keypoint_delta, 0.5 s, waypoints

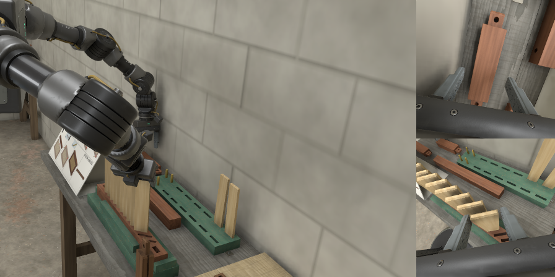R -132 544 1054, 15 71 69, 98 -1 -21, 52. L -199 703 1684, 9 98 -15, -84 -1 -54, 72. Base. Camera 790, 4 35 93, 100 -10 0

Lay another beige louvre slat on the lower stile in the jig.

R510460509503500503511500494 L500500500 B500500500
